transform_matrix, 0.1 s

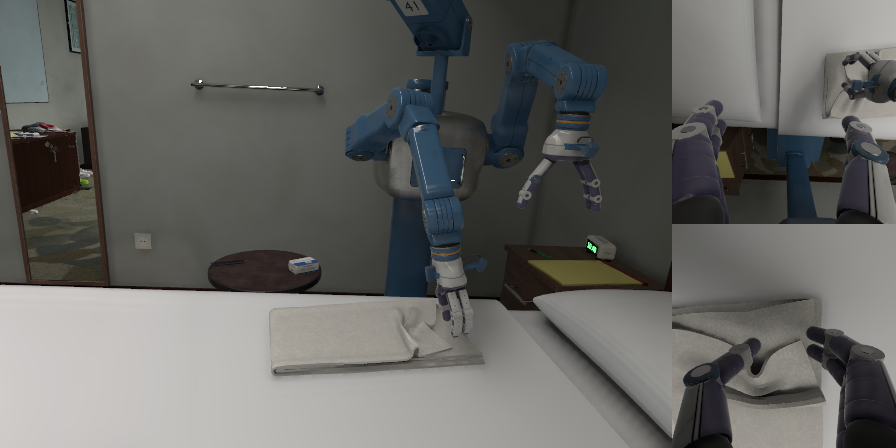R 640 -58 653, 3 20 -98, 99 12 5, 50, tips 0 -35 145, 12 32 146, -12 33 147. L 609 138 913, 0 0 -100, 0 -100 0, 126, tips 0 75 145, 12 -74 147, -12 -74 147. Camera 1496 -355 1101, -96 4 -27, 3 100 5
right matrix: -0.130 0.991 0.027 0.640 0.971 0.122 0.203 -0.058 0.198 0.053 -0.979 0.653; gripper: 0.050; thumb: 0.000 -0.035 0.145; index: 0.012 0.032 0.146; middle: -0.012 0.033 0.147
left matrix: 1.000 0.004 -0.003 0.609 0.004 -1.000 0.002 0.138 -0.003 -0.002 -1.000 0.913; gripper: 0.126; thumb: 0.000 0.075 0.145; index: 0.012 -0.074 0.147; middle: -0.012 -0.074 0.147

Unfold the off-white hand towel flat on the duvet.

right matrix: -0.130 0.991 0.028 0.638 0.970 0.121 0.210 -0.036 0.204 0.054 -0.977 0.649; thumb: 0.000 -0.035 0.146; index: 0.012 0.033 0.146
left matrix: 1.000 0.003 -0.001 0.609 0.003 -1.000 0.001 0.138 -0.001 -0.001 -1.000 0.913
